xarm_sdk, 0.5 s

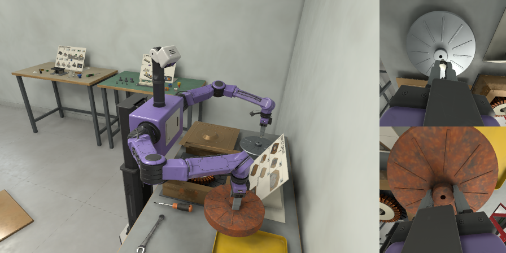R 537 -295 177, -1 1 -100, 32 -95 -1, 48. L 602 440 141, 0 0 -100, -5 -100 -1, 16. Base. Camera 580 -1083 941, -27 84 -47, 94 33 3
right.set_servo_cartesian([537.2, -294.6, 177.0, -179.4, 0.4, 19.0])
right.set_gripper_position(436)
left.set_servo_cartesian([602.3, 439.9, 141.0, -179.7, -0.2, -3.1])
left.set_gripper_position(142)
base.move(0.0, 0.0, 0.0)

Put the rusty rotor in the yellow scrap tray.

right.set_servo_cartesian([590.6, -364.8, 176.6, -179.8, 0.1, 18.6])
right.set_gripper_position(344)
left.set_servo_cartesian([600.0, 441.1, 142.0, -179.8, -0.4, -3.1])
left.set_gripper_position(0)
